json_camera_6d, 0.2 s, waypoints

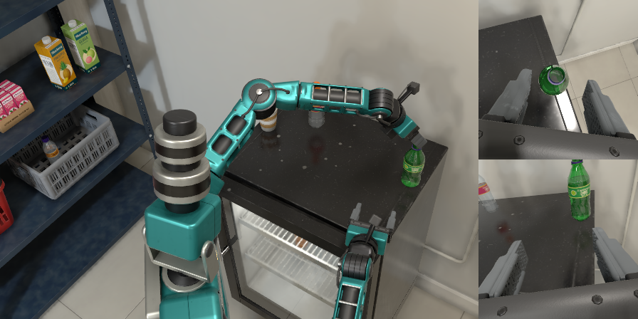R 355 142 1362, 40 -52 76, 92 21 -34, 78. L 472 -67 1423, 61 34 71, 43 61 -66, 62. Camera 1230, -11 -69 -71
{"right": {"position": [0.355, 0.142, 1.362], "rotation": [-0.020, -0.830, -0.557, 0.916, 0.208, -0.343], "gripper": 0.078}, "left": {"position": [0.472, -0.067, 1.423], "rotation": [0.661, -0.714, -0.231, 0.430, 0.613, -0.662], "gripper": 0.062}}

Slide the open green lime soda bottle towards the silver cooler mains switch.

{"right": {"position": [0.355, 0.141, 1.363], "rotation": [-0.015, -0.833, -0.553, 0.917, 0.208, -0.339], "gripper": 0.078}, "left": {"position": [0.457, -0.082, 1.399], "rotation": [0.662, -0.716, -0.221, 0.439, 0.610, -0.660], "gripper": 0.062}}
